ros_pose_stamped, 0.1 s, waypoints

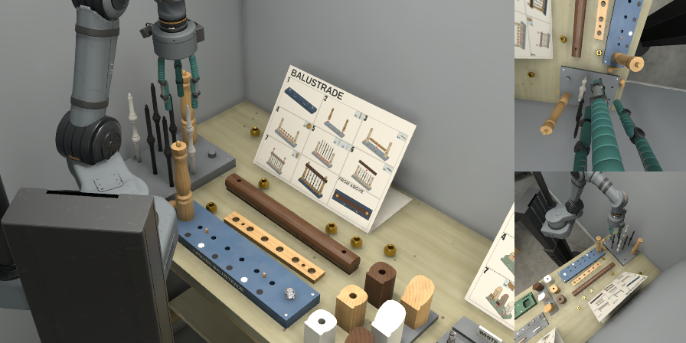R 504 -34 1174, 2 0 -100, -97 -23 -2, 58. Base. Camera -885 -385 2083, 78 9 -63, 11 -99 -1
pose: {position: {x: 0.5043, y: -0.0344, z: 1.1741}, orientation: {x: -0.784, y: 0.620, z: -0.007, w: 0.005}}
gripper: {position: 0.0580}
base: {forward: 0.0000, left: 0.0000, turn_left: 0.000}

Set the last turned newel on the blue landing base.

pose: {position: {x: 0.5577, y: -0.0255, z: 1.1811}, orientation: {x: -0.842, y: 0.538, z: -0.016, w: 0.015}}
base: {forward: -0.0005, left: -0.0006, turn_left: 0.000}
